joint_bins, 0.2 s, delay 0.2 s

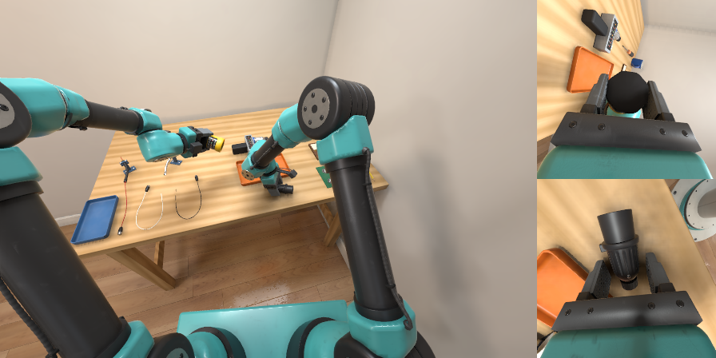R joints -22 53 108 -44 50 -12, 582 -76 22, -10 -31 -95, -95 30 0, 56. L joints 6 29 103 89 28 -49, 667 188 224, 69 -59 -42, 23 -37 90, 52. Camera 48 -5 698, 65 -4 -76, -7 -100 0

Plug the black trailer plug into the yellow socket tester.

128 129 127 130 129 125 43 128 128 128 128 128 128 114
